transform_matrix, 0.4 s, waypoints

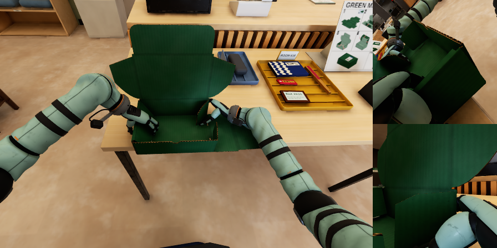R 595 -129 799, 1 84 -54, 91 21 35, 72, tips 24 -1 104, 18 81 106, 3 86 105. L 535 79 800, 0 8 -100, 4 100 8, 60, tips 13 -6 105, 18 -78 106, 4 -80 105. Base. Head -8 39. Camera 186 -11 1276, 61 -11 -79, -14 -99 3
right matrix: -0.409 0.913 0.015 0.595 0.497 0.209 0.842 -0.129 0.765 0.351 -0.539 0.799; gripper: 0.072; thumb: 0.024 -0.001 0.104; index: 0.018 0.081 0.106; middle: 0.003 0.086 0.105
left matrix: -0.999 0.043 0.004 0.535 0.044 0.996 0.078 0.079 -0.001 0.078 -0.997 0.800; gripper: 0.060; thumb: 0.013 -0.006 0.105; index: 0.018 -0.078 0.106; middle: 0.004 -0.080 0.105
base: 0.000 0.000 0.000
head: -0.140 0.689

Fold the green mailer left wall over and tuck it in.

right matrix: -0.433 0.901 0.035 0.597 0.508 0.211 0.835 -0.129 0.745 0.380 -0.549 0.787; gripper: 0.068; thumb: -0.011 0.002 0.099; index: 0.018 0.080 0.106
left matrix: -0.999 0.042 0.000 0.537 0.041 0.995 0.086 0.082 0.003 0.086 -0.996 0.796; gripper: 0.043; thumb: 0.012 -0.016 0.104; index: 0.018 -0.067 0.106; middle: 0.004 -0.074 0.105
head: -0.138 0.688
